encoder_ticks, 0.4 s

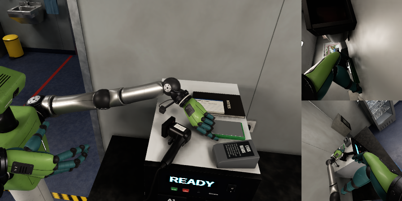R joints 107 62 -34 102 104 -90 115, 414 -245 1540, 24 95 -21, 88 -30 -37, 96, tips 15 -12 123, 21 106 124, 4 106 125, -13 107 122, -28 104 102. L joints 102 -3 -44 19 74 -54 -93, 845 25 1340, 84 4 -54, -5 100 -1, 69, tips 14 10 123, 15 -103 124, 6 -44 74, -10 -40 66, -22 -40 59. Camera 652 -642 1961, -5 80 -60, 100 6 0
3262,2749,1660,3204,3226,1026,3362,96,15,-12,123,21,106,124,4,106,125,-13,107,122,-28,104,102,3211,2019,1549,2260,2885,1429,987,69,14,10,123,15,-103,124,6,-44,74,-10,-40,66,-22,-40,59

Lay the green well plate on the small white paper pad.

3261,2749,1660,3204,3226,1026,3361,96,15,-12,123,21,106,124,4,106,125,-13,107,122,-28,104,102,3209,2020,1550,2263,2885,1429,988,42,15,-10,126,16,-83,127,6,-44,72,-10,-41,64,-21,-40,57
